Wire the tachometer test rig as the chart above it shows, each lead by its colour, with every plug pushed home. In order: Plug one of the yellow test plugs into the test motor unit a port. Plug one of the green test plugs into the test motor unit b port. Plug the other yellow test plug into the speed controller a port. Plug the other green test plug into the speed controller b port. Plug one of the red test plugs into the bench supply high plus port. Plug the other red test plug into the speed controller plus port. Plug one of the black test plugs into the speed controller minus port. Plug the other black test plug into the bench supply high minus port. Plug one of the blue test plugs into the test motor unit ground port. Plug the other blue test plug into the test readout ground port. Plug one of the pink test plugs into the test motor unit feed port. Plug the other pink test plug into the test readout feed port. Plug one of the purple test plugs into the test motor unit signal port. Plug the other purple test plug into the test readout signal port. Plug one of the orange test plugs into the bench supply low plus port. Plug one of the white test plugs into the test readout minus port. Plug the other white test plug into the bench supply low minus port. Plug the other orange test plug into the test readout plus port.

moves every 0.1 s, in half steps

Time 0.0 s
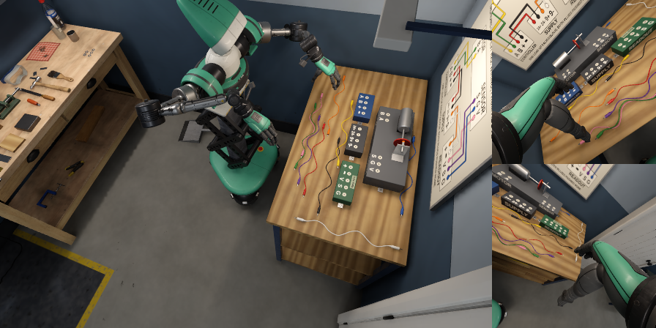C560 R487752434501600499587499450096t515488623i521606624m504606625r487607622l472604602e381709437 L564772518499600500413500548096t515512623i521394624m504394625r487393622l472396602e539762606

hold
Lm500502500
Li498500500m500519499r500511501l500502501
Li496500500m500544485r500542494l502524507
Li495500500m501556462r502564467l506554496
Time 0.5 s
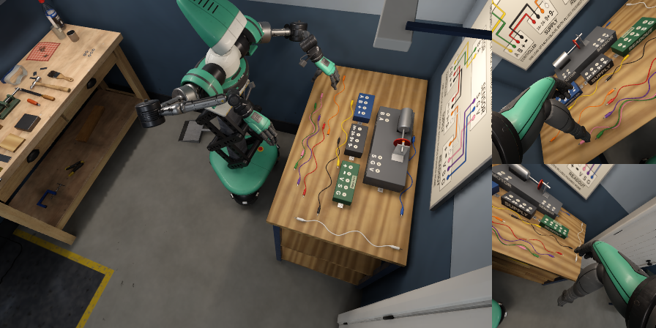C560 R487752434501600500587499450096t515488623i521606624m504606625r487607622l472604602e381709437 L564772518499600500413500549092t515512623i519394624m504415623r487408622l472402605e539762606

Lm502542456r503552448l507562468
Li498500500m502519468r502524453l504539454
hold
Lm501501493l500499483
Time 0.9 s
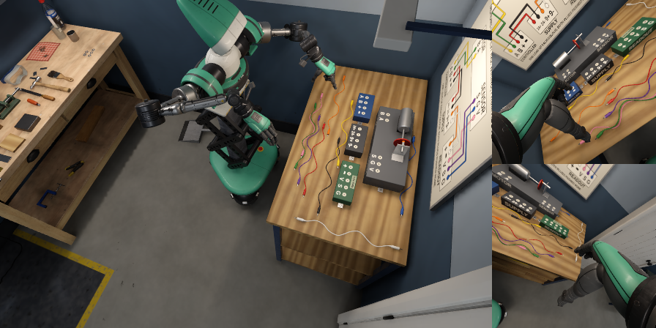C560 R487752434501600500587499450096t515488623i521606624m504606625r487607622l472604602e381709437 L564772518499600500413500549071t515512623i516395624m506456579r490460568l478461564e539762606

Lm500500495r500500498
Rm500498500 Lr500500498
Ri498500500m500481499r500489501l500498501 Ll501500499
Ri496500500m500456485r500458494l502476507 Ll501500499
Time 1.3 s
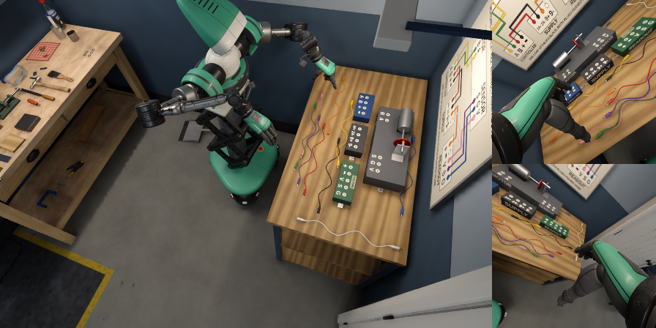C560 R487752434501600500587499450096t515488623i520606624m504595625r487600622l472603603e381709437 L564772518499600500413500549072t515512623i516395624m506456574r490460566l479461560e539762606

Ri495500500m502444462r502436467l506446496
Rm502458456r503448447l507438468
Ri498500500m502481468r502475456l504461454
Rl502488462
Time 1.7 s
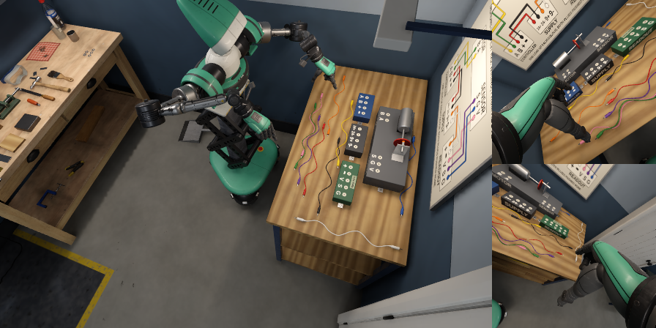C560 R487752434501600500587499450071t515488623i516604624m506544580r490539572l478538570e381709437 L564772518499600500413500549072t515512623i516395624m506456574r490460566l479461560e539762606

Rm500498493
Rm500500495r500501495l501500494
Rr500500498l500500498 B501496500
Rr500500498 B502486500
